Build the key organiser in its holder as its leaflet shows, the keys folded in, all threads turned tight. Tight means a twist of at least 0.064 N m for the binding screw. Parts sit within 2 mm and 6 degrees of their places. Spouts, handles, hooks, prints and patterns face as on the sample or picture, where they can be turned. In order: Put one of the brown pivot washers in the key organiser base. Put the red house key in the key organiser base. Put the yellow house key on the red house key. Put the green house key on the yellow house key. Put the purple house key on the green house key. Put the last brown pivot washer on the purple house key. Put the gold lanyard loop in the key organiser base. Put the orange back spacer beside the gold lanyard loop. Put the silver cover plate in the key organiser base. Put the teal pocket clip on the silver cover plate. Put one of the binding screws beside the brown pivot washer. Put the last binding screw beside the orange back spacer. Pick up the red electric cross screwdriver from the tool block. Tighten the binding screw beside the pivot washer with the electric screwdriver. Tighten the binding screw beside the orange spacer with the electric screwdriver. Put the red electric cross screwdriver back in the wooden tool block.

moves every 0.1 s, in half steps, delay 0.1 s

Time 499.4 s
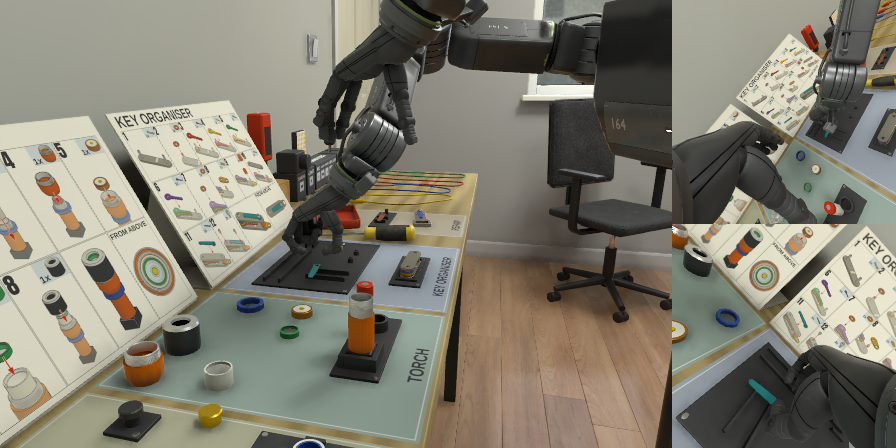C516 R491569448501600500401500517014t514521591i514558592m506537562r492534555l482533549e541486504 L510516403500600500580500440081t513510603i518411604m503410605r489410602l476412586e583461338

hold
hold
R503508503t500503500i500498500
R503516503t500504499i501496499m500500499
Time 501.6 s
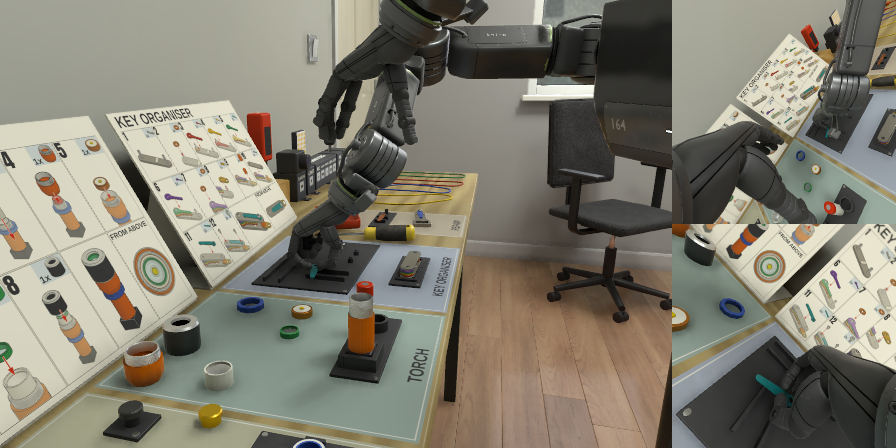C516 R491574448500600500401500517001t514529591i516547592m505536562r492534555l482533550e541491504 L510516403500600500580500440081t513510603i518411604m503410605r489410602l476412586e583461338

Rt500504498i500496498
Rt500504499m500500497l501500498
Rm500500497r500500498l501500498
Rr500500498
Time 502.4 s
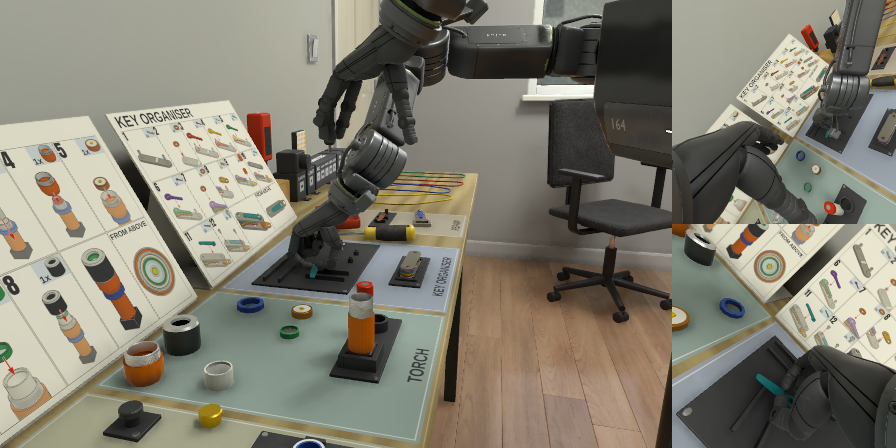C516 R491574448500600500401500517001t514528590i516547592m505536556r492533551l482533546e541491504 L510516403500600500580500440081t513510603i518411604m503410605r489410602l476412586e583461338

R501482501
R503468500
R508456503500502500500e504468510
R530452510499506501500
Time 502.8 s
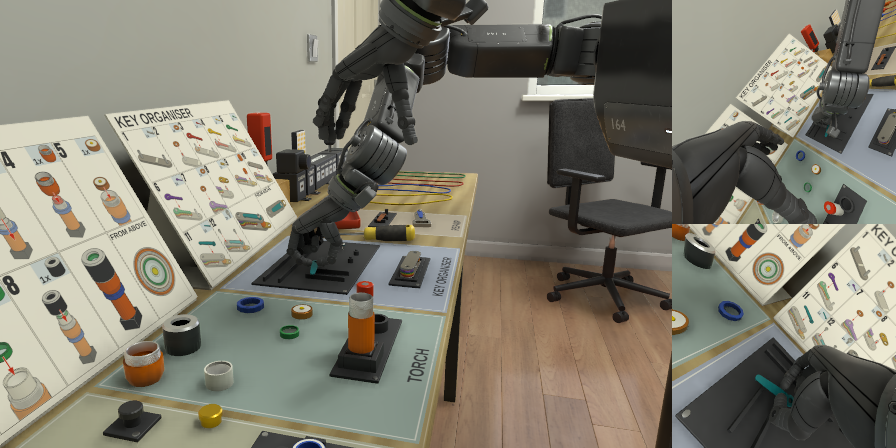C516 R491571448500600500401500517001t514528591i516547592m505537556r492534550l482534545e541488505 L510516403500600500580500440081t513510603i518411604m503410605r489410602l476412586e583461338

R557456517497508500500
R583470524497510500500
R600484530497512500500e511480540
R607494531497514500500e511488540
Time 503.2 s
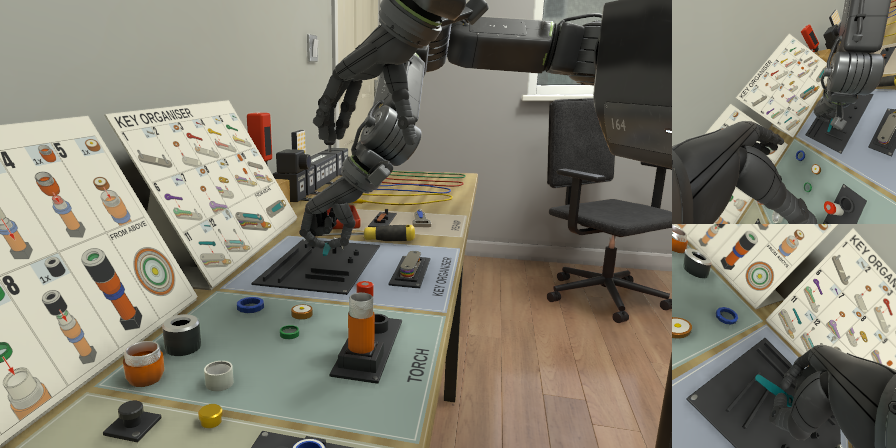C516 R500565450500600499402500521001t514528591i516547592m505537556r492534550l482534545e543483511 L510516403500600500580500440081t513510603i518411604m503410605r489410602l476412586e583461338

R609500533497514500500e510490533
R610502531496514501500e508482520
R606502530497512500500e506476508
R590502526497512500500e503472494
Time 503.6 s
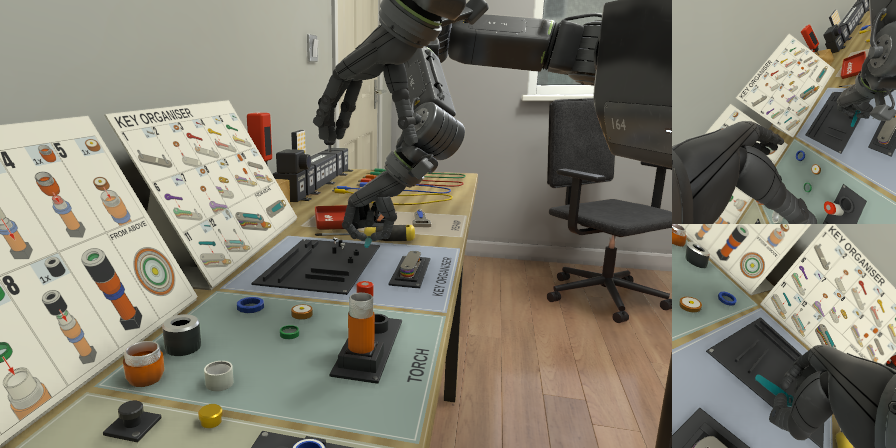C516 R517565455498600496404499528001t514528591i516547592m505537556r492534550l482534545e544480515 L510516403500600500580500440081t513510603i518411604m503410605r489410602l476412586e583461338

R569502521e501470490
R549502516499506499500e501478487
R534500511499504499500
R521500507
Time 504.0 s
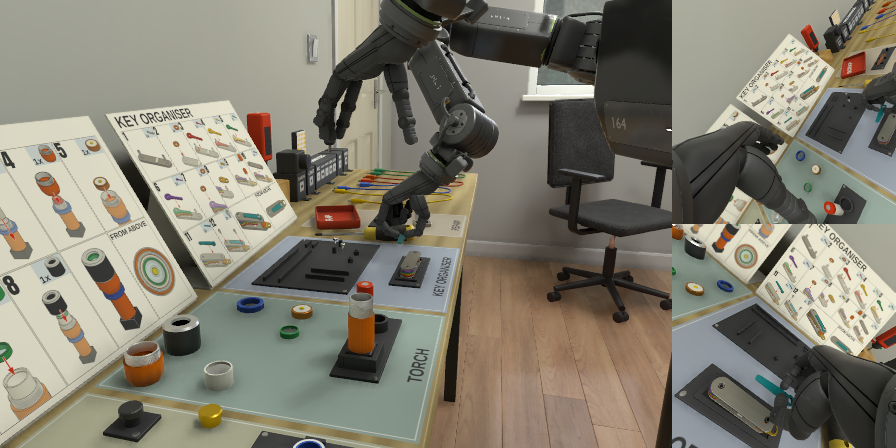C516 R527565459498600495405500532001t514528591i516547592m505537556r492534550l482534545e545477514 L510516403500600500580500440081t513510603i518411604m503410605r489410602l476412586e582460338

hold
hold
hold
hold
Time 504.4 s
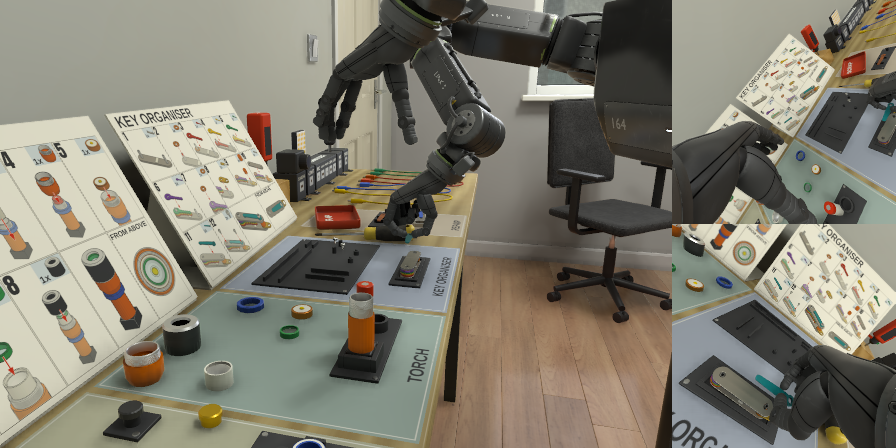C516 R530565459498600495406500533001t514528591i516547592m505537556r492534550l482534545e545476514 L510516403500600500580500440081t513510603i518411604m503410605r489410602l476412586e583461338

R503504489501504499500e494500477
R507510479503508497500e489500458
R507514473503510497500e487500445
R509516475503508497500e489500449
R506516483503506497500e493502459
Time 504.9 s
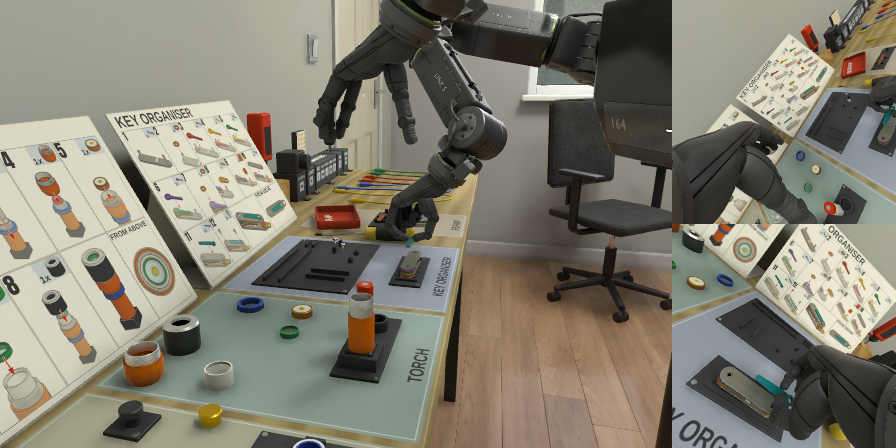C516 R530567457499600496407501536001t514528591i516547592m505537556r492534550l482534545e544476509 L510516403500600500580500440081t513510603i518411604m503410605r489410602l476412586e583460338

R504514493
R501512499
R501510501
hold
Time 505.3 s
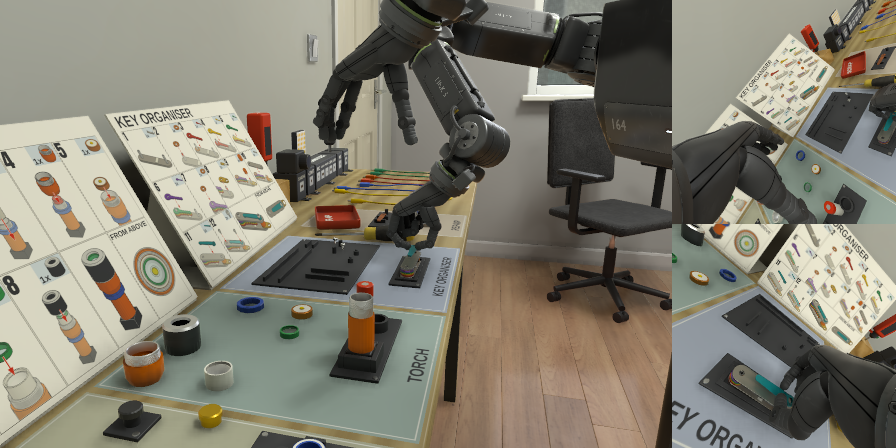C516 R531569455501600497408502539001t514528591i516547592m505537556r492534550l482534545e543477504 L510516403500600500580500440081t513510603i518411604m503410605r489410602l476412586e583461338

R501506501
R501504501
hold
hold
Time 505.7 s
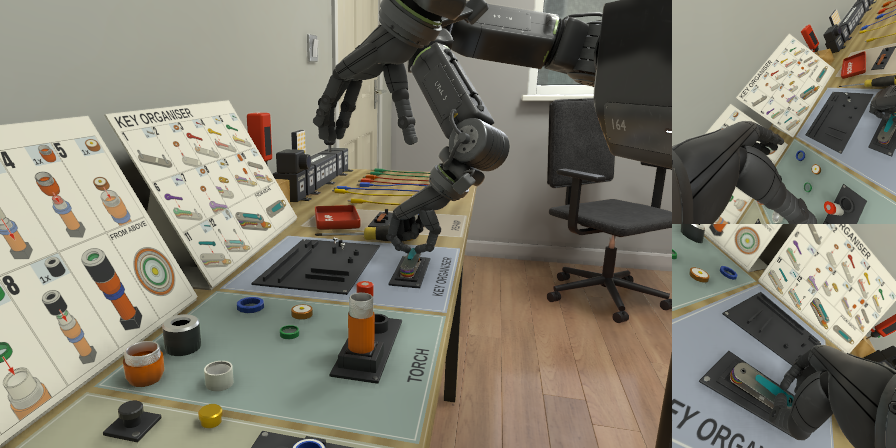C516 R531570455501600497408502539001t514528591i516547592m505537556r492534550l482534545e542478503 L510516403500600500580500440081t513510603i518411604m503410605r489410602l476412586e583461338

R501500499
R503500500
hold
R503500503
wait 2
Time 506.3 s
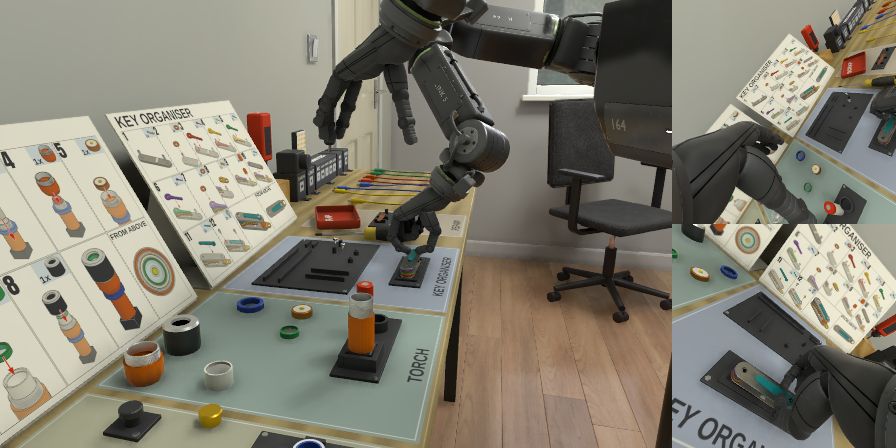C516 R531571455501600497408502539001t514528591i516547592m505537556r492534550l482534545e542478503 L510516403500600500580500440081t513510603i518411604m503410605r489410602l476412586e583461338

R501500501
hold
R503500500
hold
hold
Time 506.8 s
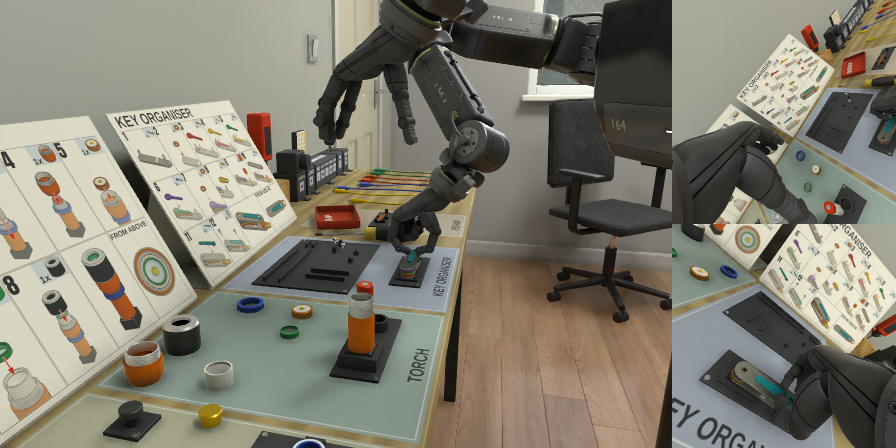C516 R531571455501600497408502539001t514528591i516547592m505537556r492534550l482534545e542478503 L510516403500600500580500440081t513510603i518411604m503410605r489410602l476412586e583461338

R501498501
hold
hold
Rt500503498i500498499
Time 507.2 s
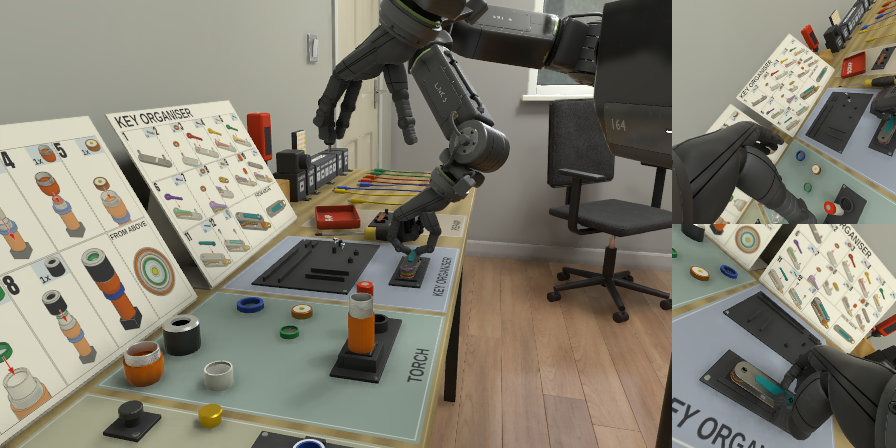C516 R531571455501600497408502539001t514528591i516547592m505537556r492534550l482534545e542478503 L510516403500600500580500440081t513510603i518411604m503410605r489410602l476412586e583461338

Rt500501500i500499500
Rt500499500i500501500
Rt500498500i500502500
Rt500497500i500503500
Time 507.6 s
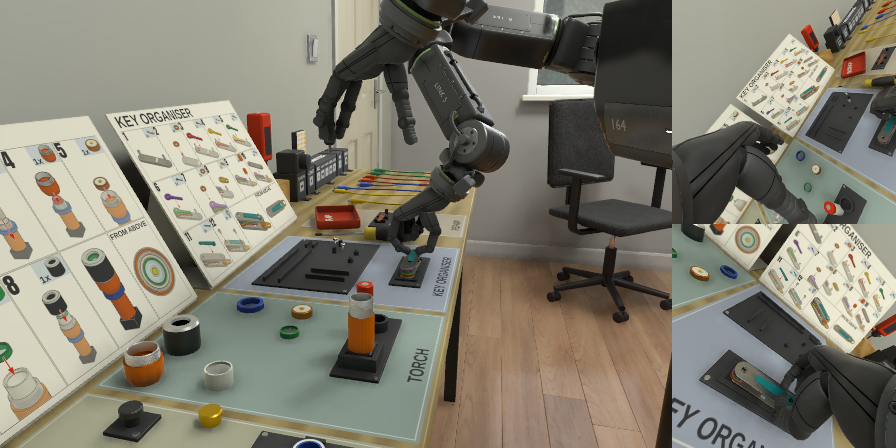C516 R531571455501600497408502539002t514528591i516547592m505537556r492534550l482534545e542478503 L510516403500600500580500440081t513510603i518411604m503410605r489410602l476412586e583461338

Rt500494500i499508500m500500503r500500502l500500501
Rt500496500m500499504r500500504l500499503
Rt500498500m500500505
Rm500500504r500500503l500499503
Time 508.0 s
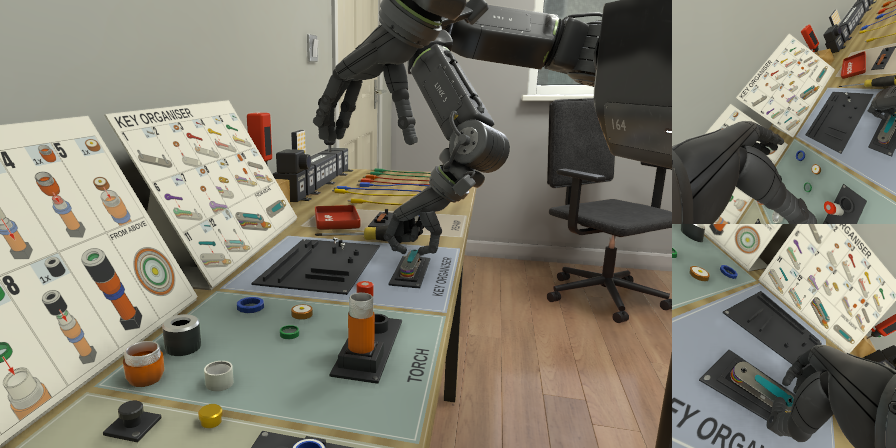C516 R531571455501600497408502539010t514523590i515555592m505537559r492534552l482534547e542478503 L510516403500600500580500440081t513510603i518411604m503410605r489410602l476412586e583461338

hold
hold
R499488501r500500501l500500501
R493476507500496500500
R476472521501484501500
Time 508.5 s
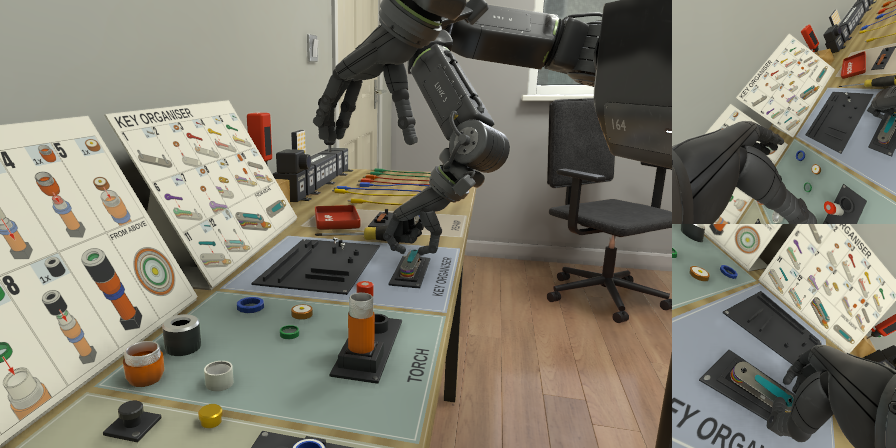C516 R531571455501600497408502539010t514523590i515556592m505537562r492534555l482533549e542478504 L510516403500600500580500440081t513510603i518411604m503410605r489410602l476412586e583461338

R455478539501470501500m500500501l501500501
R429488562501452501500e531494608
R409494579501440501500e544518640
R398496587501432501500e556540653
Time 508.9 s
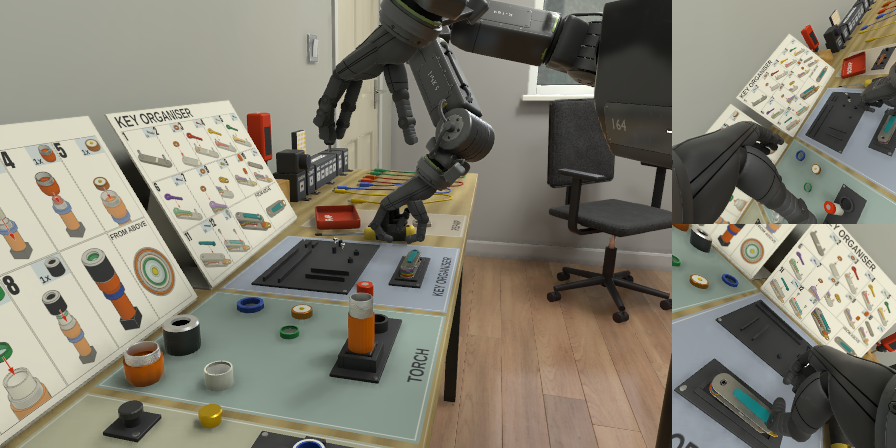C516 R522567461501600498402501522011t514523590i515556592m505537563r492534555l482533550e547475519 L510516403500600500580500440081t513510603i518411604m503410605r489410602l476412586e583461338

R397498592503432503500e561548637
R412500579501442504500e552544601
R432502562501456504500e538538567
R456508538500472503500e524534541
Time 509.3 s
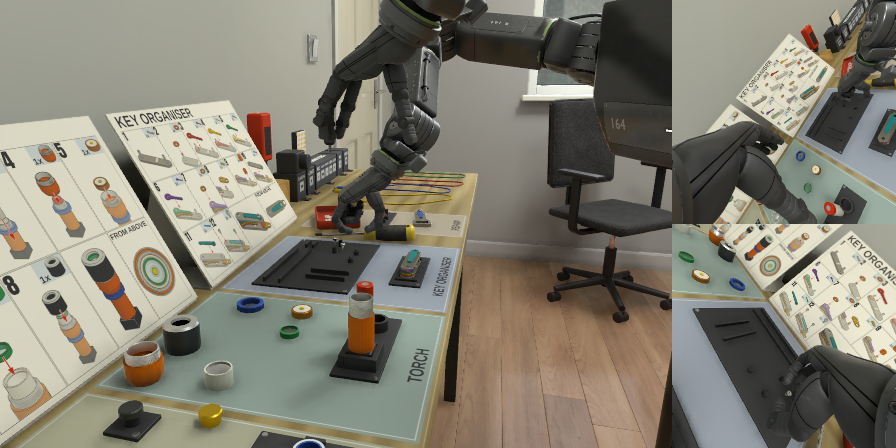C516 R506567475501600500401501486011t514523590i515556592m505537563r492534555l482533550e555482537 L510516403500600500580500440081t513510603i518411604m503410605r489410602l476412586e583461338

R476512521500484503500
R491512508
hold
hold
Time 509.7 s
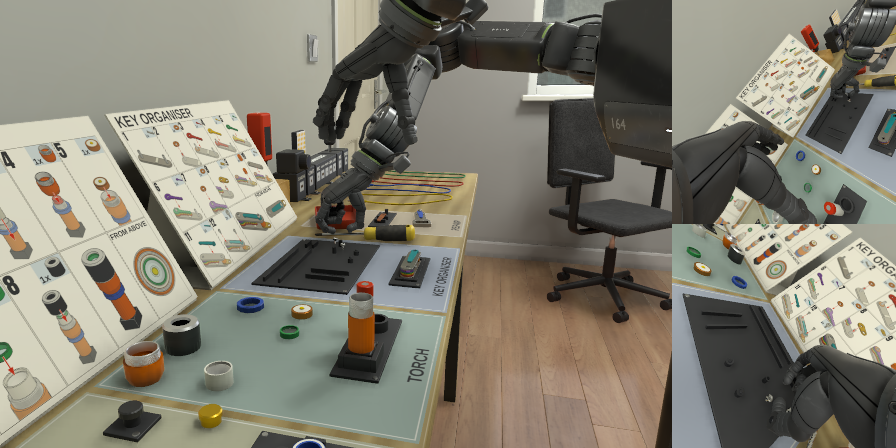C516 R502569478500600500403500477011t514523590i515556592m505537563r492534555l482533550e557485540 L510516403500600500580500440081t513510603i518411604m503410605r489410602l476412586e583461338

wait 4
R501498499
hold
hold
L501498499
L500496492500496503500
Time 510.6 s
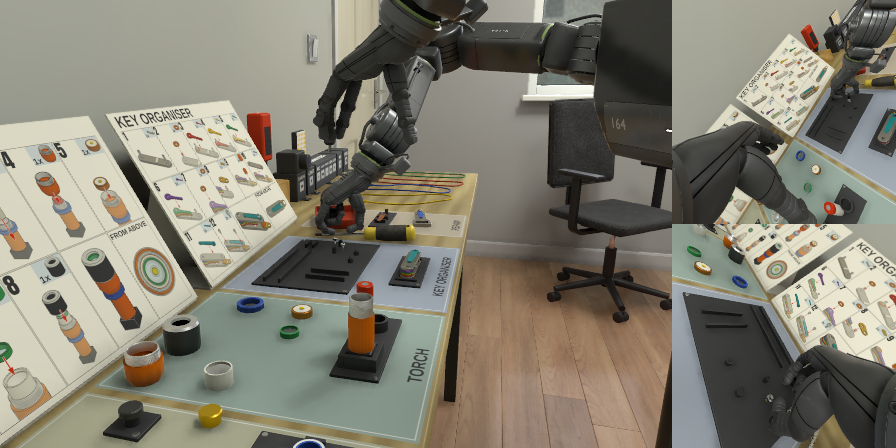C516 R502569478500600500403500477011t514523590i515556592m505537563r492534555l482533550e557485540 L510516403500600500580500440081t513510603i518411604m503410605r489410602l476412586e583461338

L499492479503492506500
L494488460504484510500e524490484
L493480442507478513500e540484477
L492474421510470516500e554478472
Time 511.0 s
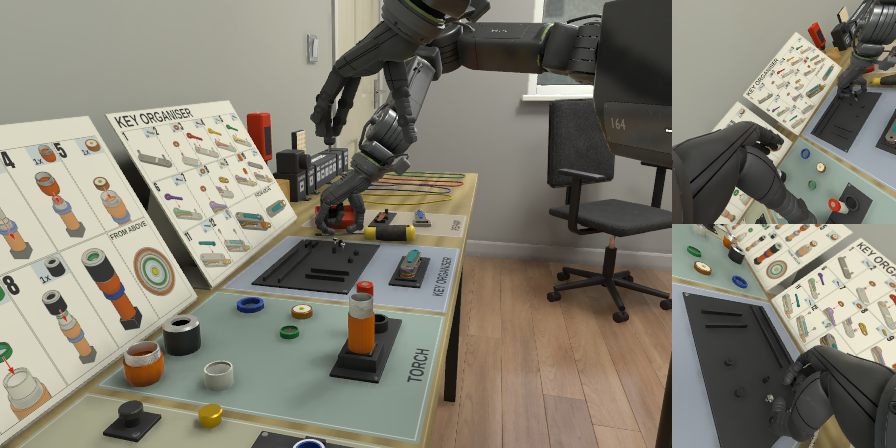C516 R502569478500600500403500477011t514523590i515556592m505537563r492534555l482533550e557485540 L509515399497600501583503445081t513510603i518411604m503410605r489410602l476412586e584460337

L497466404514466520500e568478463
L502460388520462523500e584480456
L512456381528458526500e596488452
L521456377538458527500e608498449
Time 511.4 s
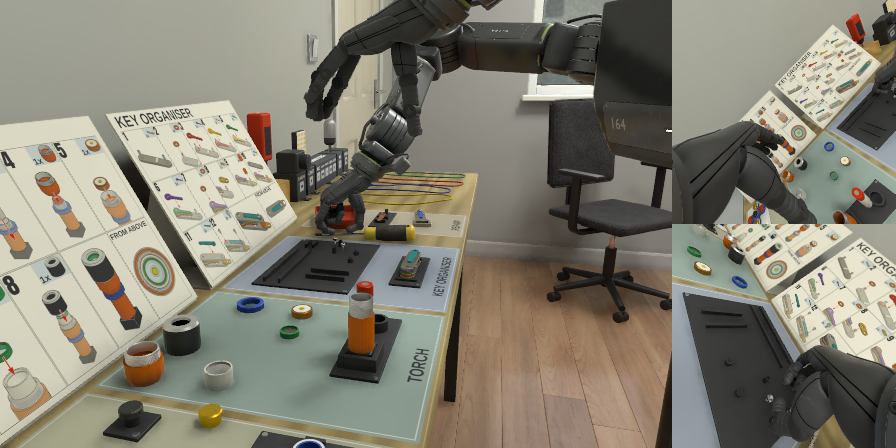C516 R502569478500600500403500477011t514523590i515556592m505537563r492534555l482533550e557485540 L508509384485599508591517462081t513510603i518411604m503410605r489410602l476412586e595456331

L534456384547460527500e617512448
L547460397557464528500e620530448
L555466414565470528500e620552448
L560472429571478528500e612578451
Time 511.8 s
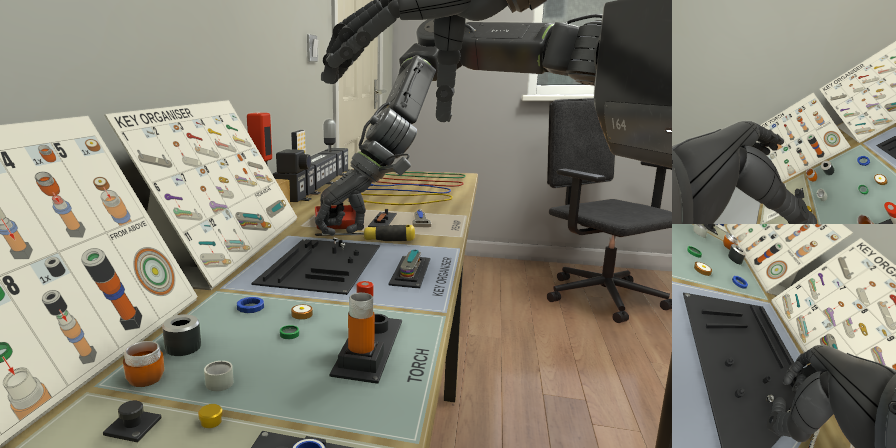C516 R502569478500600500403500477011t514523590i515556592m505537563r492534555l482533550e557485540 L513502366465590528592538491081t513510603i518411604m503410605r489410602l476412586e614458322

L555478445569484527500e598608454
L545484469568492528500e578632459
L533490501564500527500e545650469
L517502534549510530500
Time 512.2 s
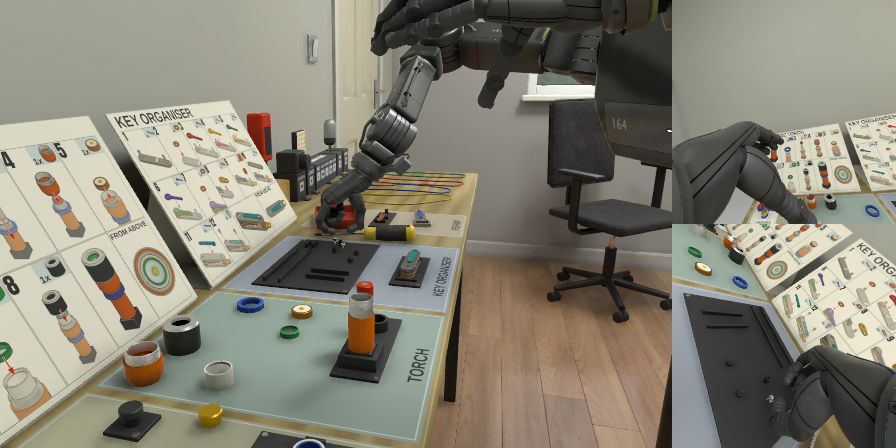C516 R502569478500600500403500477011t514523590i515556592m505537563r492534555l482533550e556485540 L521498357449566555584551517081t513510603i518411604m503410605r489410602l476412586e632474314

L501526561520518531500e477646491
L486552576483522534500e455620500
L476568592452524537500
L470572609433526538500
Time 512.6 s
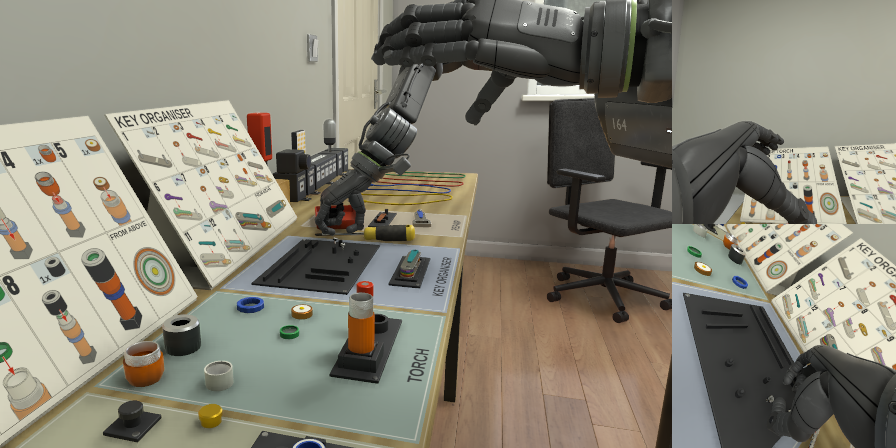C516 R502569478500600500403500477011t514523590i515556592m505537563r492534555l482533550e556485540 L520502366444551566575564515081t513510603i518411604m503410605r489410602l476412586e632497312

L470570623424530542500e405552518
L473562634419532546500e400530521
L478552637416534549500e392504525
L486544633416534552500e395490528
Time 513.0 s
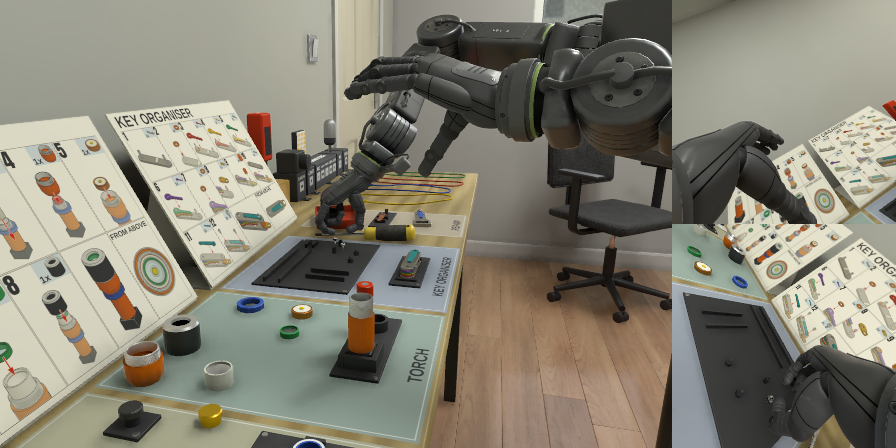C516 R502569478500600500403500477011t514523590i515556592m505537563r492534555l482533550e556485540 L514514385440562551557578473081t513510603i518411604m503410605r489410602l476412586e617508315

L491538624419534552500
L497534610421534554500
L500532596424532551500
L501528578429530548500e428448530
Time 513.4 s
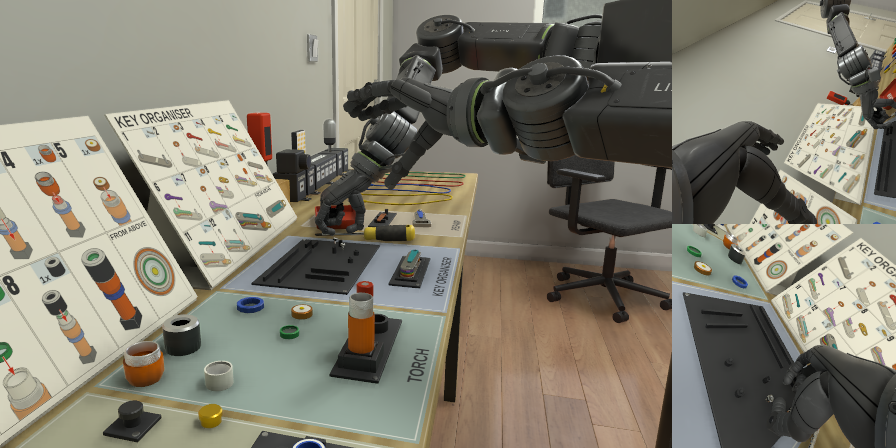C516 R502569478500600500403500477011t514523590i515556592m505537563r492534555l482533550e556485540 L512520405430562535526568431081t513510603i518411604m503410605r489410602l476412586e601507319

L503524562436528544500e438444528
L503520548446524539500e449446525
L503516534455520534500
L501512524463516528500
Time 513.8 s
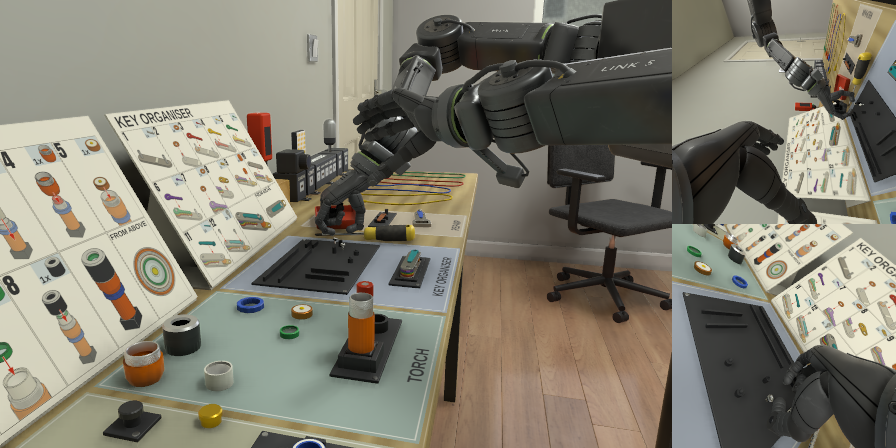C516 R502569478500600500403500477011t514523590i515556592m505537563r492534555l482533550e556485540 L511524415420554525500542409081t513510603i518411604m503410605r489410602l476412586e591499323

L501508516472512520500
L501506510482508513500
hold
hold
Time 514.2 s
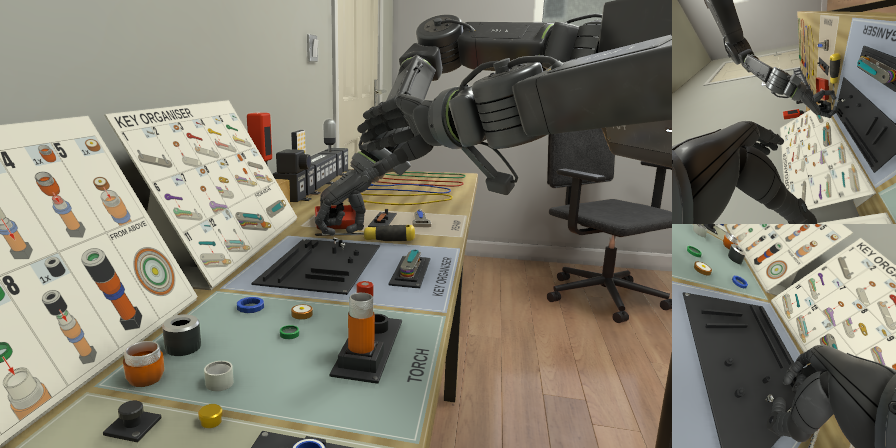C516 R502569478500600500403500477011t514523590i515556592m505537563r492534555l482533550e556485540 L511525417415548523489526404081t513510603i518411604m503410605r489410602l476412586e587493326

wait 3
L503498500
L504496499
hold
hold
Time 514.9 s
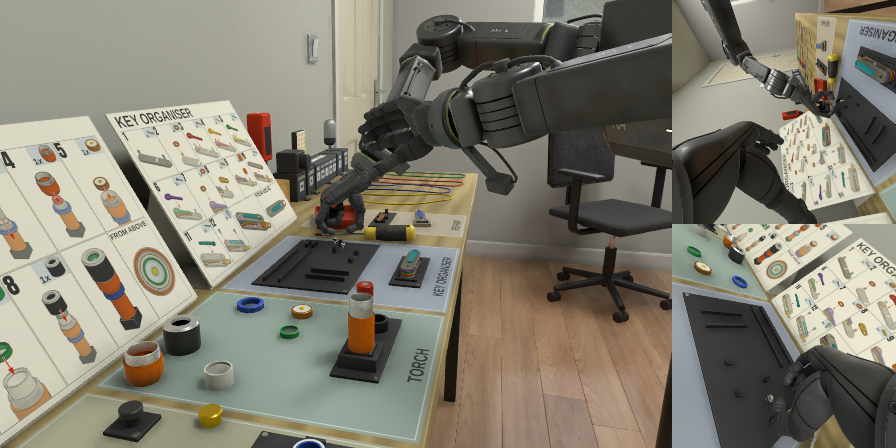C516 R502569478500600500403500477011t514523590i515556592m505537563r492534555l482533550e556485540 L511525417415548523489526404081t513510603i518411604m503410605r489410602l476412586e587493326

L503498500
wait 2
R504508499t500503500i500497500
R504516499t500503499i500496499m500500499e499522501
R504522499t500502500i500498500m500499500e499530501
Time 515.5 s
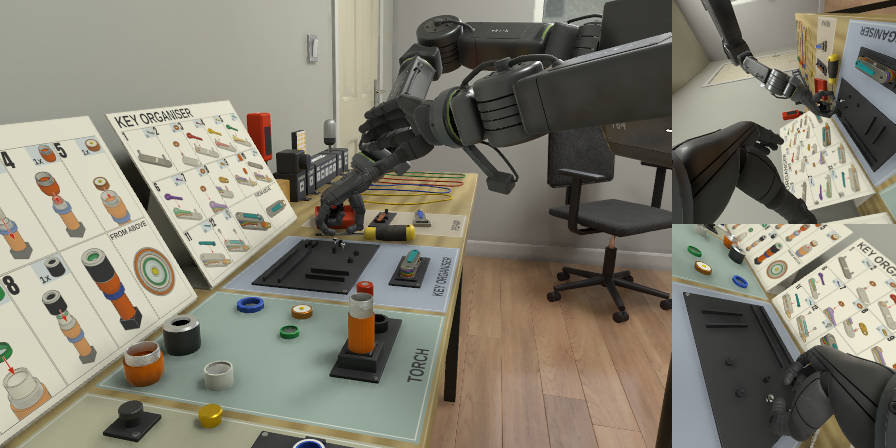C516 R502570478500600500403500477009t514525590i515555592m505537563r492534555l482533550e556485540 L511525417415548523489526404081t513510603i518411604m503410605r489410602l476412586e587493326

R503520500t500502499i500497498e500530503
R503518500t501506498i501493497m500500498r500500498l500500498e501524504
R503514500t500499500i500499500m500501500r500499500l499500500e501522504
Rt501503499i501496499m500501499r500500499l500500499e501518501
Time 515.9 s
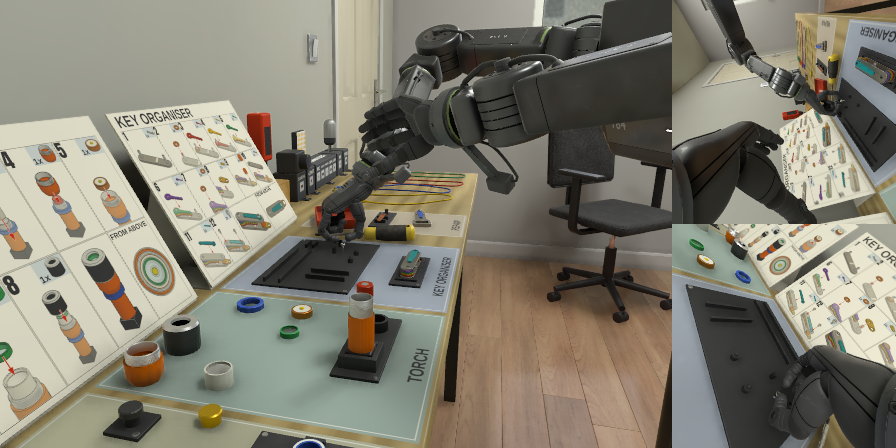C516 R502573478500600500403500477002t515529589i515549590m505536561r492534554l482533549e556490541 L511525417415548523489526404081t513510603i518411604m503410605r489410602l476412586e587493326

Rt500498502i499503502m500500501r500500501l500500501
Rt500499501m500500501
hold
hold
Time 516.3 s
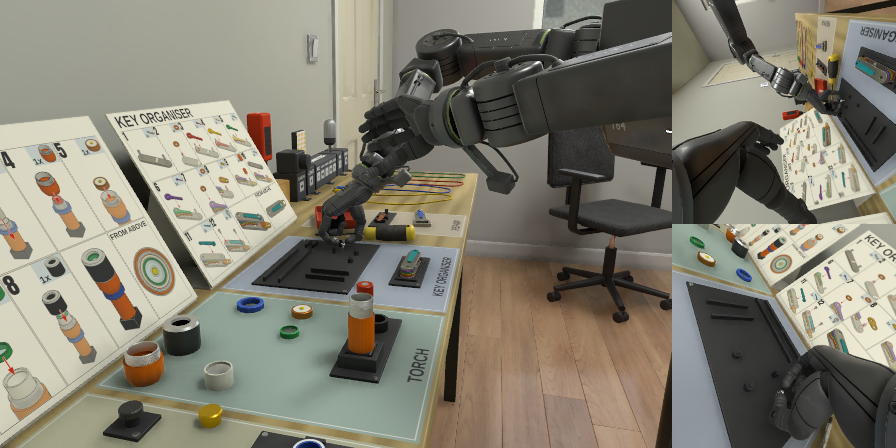C516 R502574478500600500403500477004t515527590i515552592m505537562r492534555l482533550e557492541 L511525417415548523489526404081t513510603i518411604m503410605r489410602l476412586e587493326

Rt500503500i500497500
Rt500505500i501495500
Rt500505500i501495500
Rt500504500i501495500
Rt500498500i500499500
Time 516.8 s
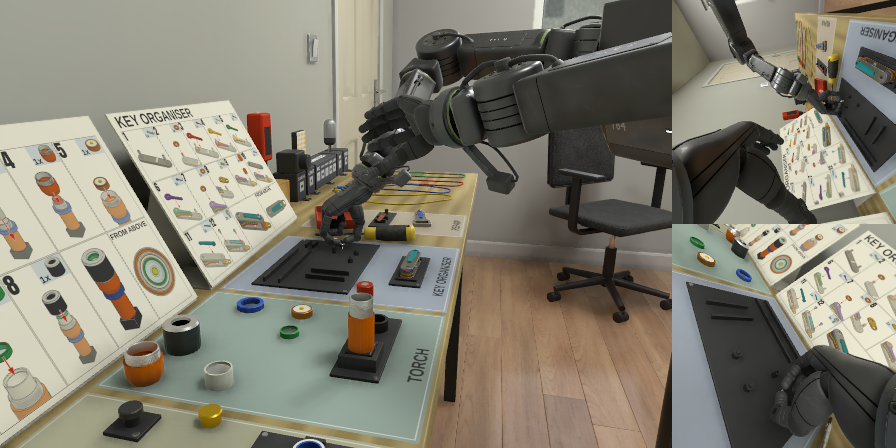C516 R502574478500600500403500477000t515531591i516548592m505537562r492534555l482533550e557492541 L511525417415548523489526404081t513510603i518411604m503410605r489410602l476412586e587493326

Rt500500499i500498499m500500499r500500499l500500499
Rm500500498r500500498l500500498
Rt500503499i500498499m500500497
Rr500500498
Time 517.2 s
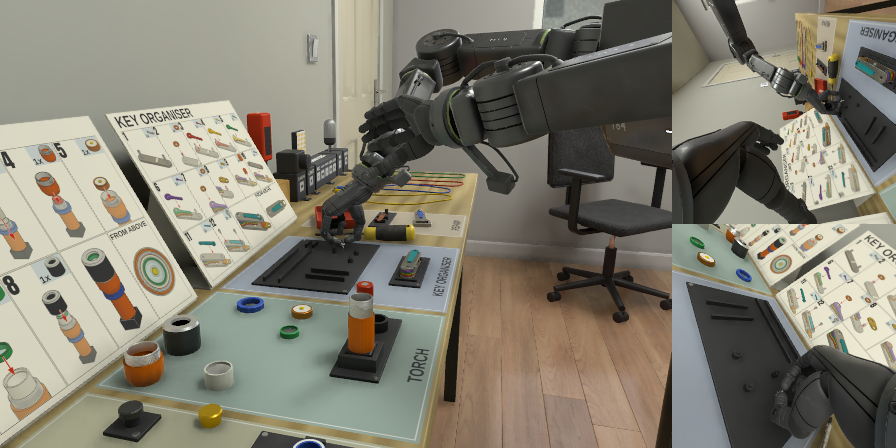C516 R502574478500600500403500477000t514530590i516547592m505537561r492534554l482533548e557492541 L511525417415548523489526404081t513510603i518411604m503410605r489410602l476412586e587493326

Rl500500499
Rt501502499m500500499
hold
hold
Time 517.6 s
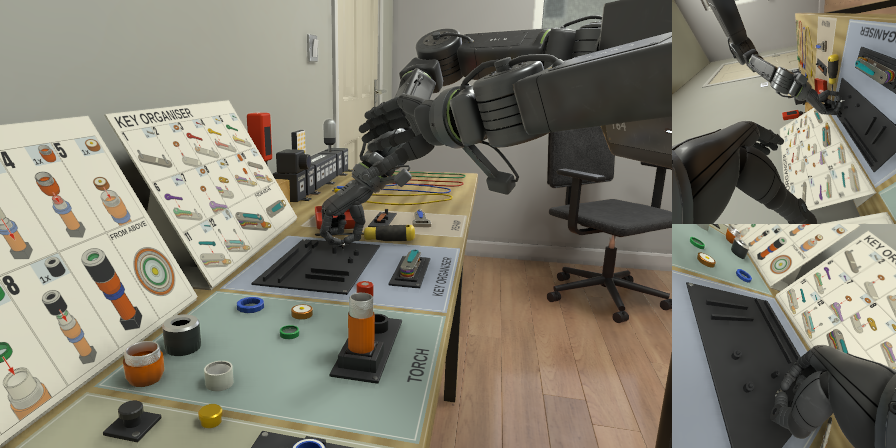C516 R502574478500600500403500477000t514530590i515547592m505537559r492534553l482533548e557492541 L511525417415548523489526404081t513510603i518411604m503410605r489410602l476412586e587493326

R503492500 L503510500t500495501i500505501m500506500r500506500l500504502
R503484500 L503522500t500489501i500511501m500511500r500511500l500508504
R504470496 L503536500t500489501i500512501m500512500r500512500l500508504
R509462489500496500500 L503546500t500488500i500512500m500512500r500512500l500506503
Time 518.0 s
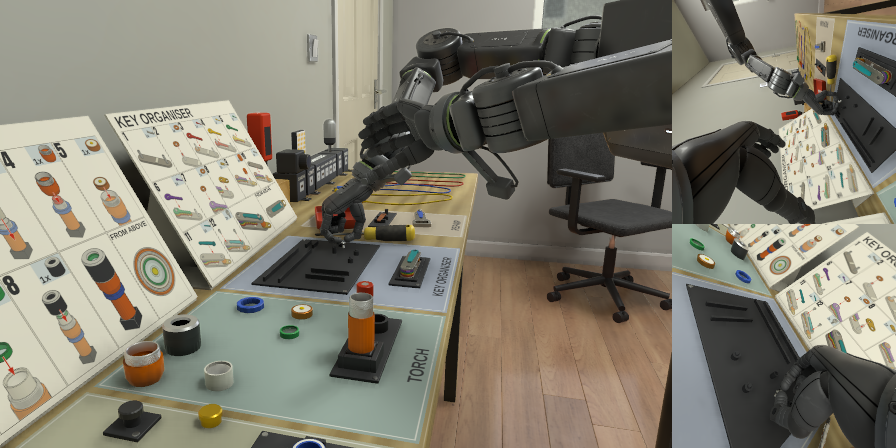C516 R502573478500600500403500477000t515530590i515547592m505537559r492534553l482533548e557492541 L511527417415548523489526404072t513503605i518419606m503418605r490418602l476417589e587494326

R524464465500490500500 L503552500t500489500i500511500m500512500r500512500l501507503
R541474442500484500500 L503556500t500489500i500510500m500511500r500511500l501509502
R554486421500480500500e475490466 L503556500t500487500i500505500m500503500r500506500l500509501
R560494412500478500500e469494458 L503556500t500499500i500501500m500501500r500501500l500501500
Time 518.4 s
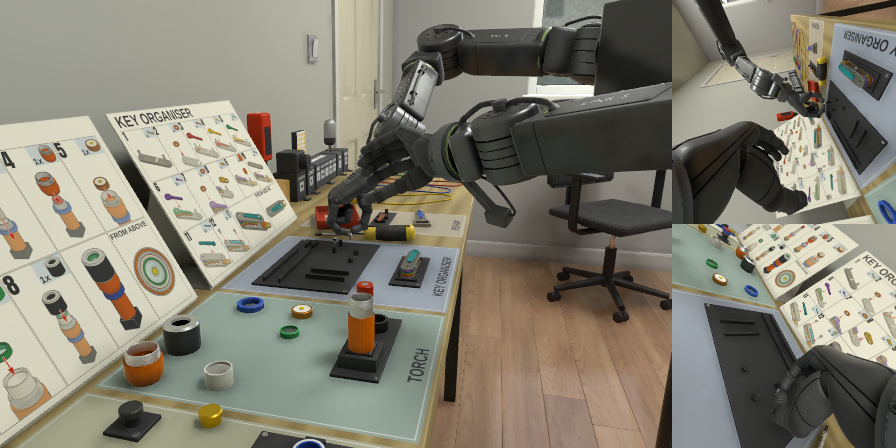C516 R508567470500600500405500470000t515530590i515547592m505537559r492534553l482533548e556489540 L511537417415548523489526404043t513488605i518433606m503432605r490433602l477429592e587504326

R561500408500476500500e466500452 L503554500t500499500i500502500m500501500r500501500l500503500
R564502408500476500500 L503550500t501483496i500512498m500508499
R562502410500476500500 L501540501t500499500i500501500m500502500l500501500
R558500414499478499500 L503530503i500498500l500501500
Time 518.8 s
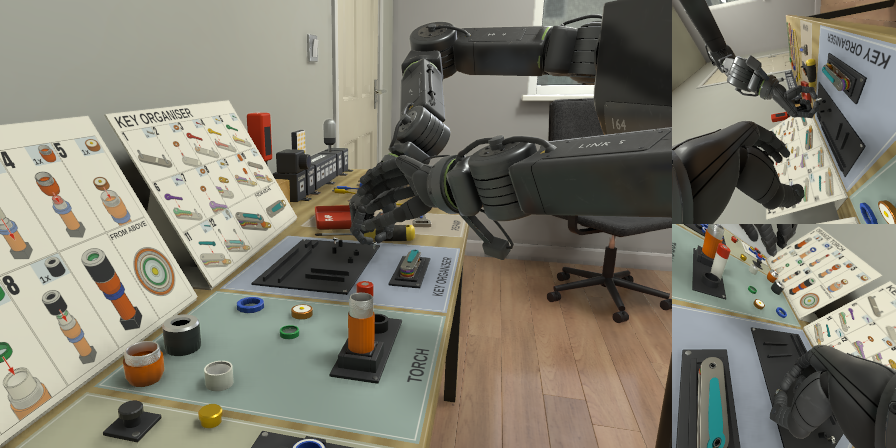C516 R516567457499600500409500459000t515530590i515547592m505537559r492534553l482533548e552489534 L511545417416548523489526404030t513480604i518439605m503436605r490433602l477431592e588509327

R550500428499482499500 L501518501m500498500
R538500445499484499500 Li500498500
R527500462e486502472 L503502500t500502500
R520500475500492500500e489498475
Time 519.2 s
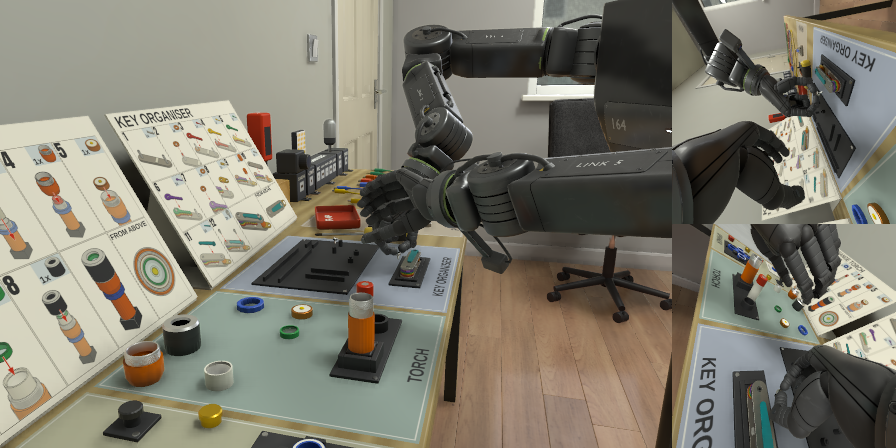C516 R524568445500600500414500449000t515530590i515547592m505537559r492534553l482533548e547491526 L511548417415548523489526404039t513486605i518434605m503434605r490433602l477432592e589513328

hold
R507498493
hold
hold
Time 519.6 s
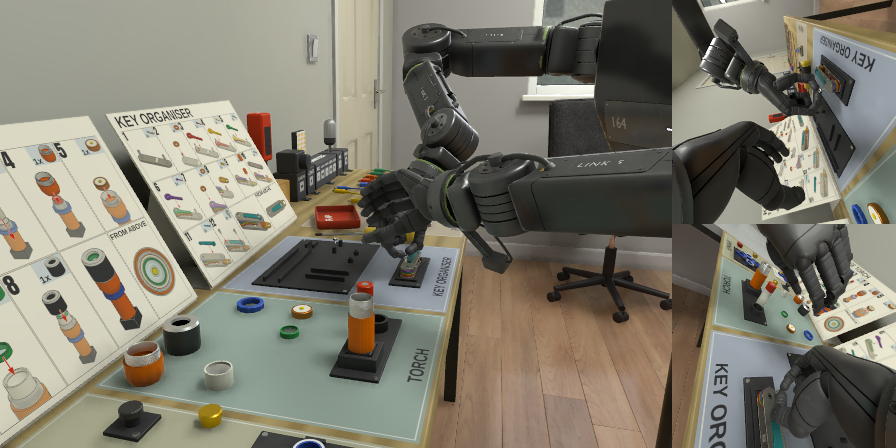C516 R526568443500600500415500448000t515530590i515547592m505537559r492534553l482533548e546490524 L511548417415548523489526404040t513487605i518434605m503434605r490433602l477432592e589513328

hold
R501500501499512501500
R503500500497524500500
R504500501497538500500
R504500501497546500500
